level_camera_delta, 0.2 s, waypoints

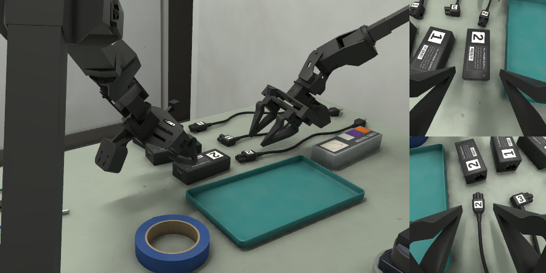R 131 401 865, -60 75 -28, -42 0 91, 46. L -30 392 759, 48 79 39, 63 -1 -78, 66. Camera 450, 2 42 91, 100 -4 0

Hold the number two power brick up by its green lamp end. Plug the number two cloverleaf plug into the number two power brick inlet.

R495513499500500500500 L506514505500500500500
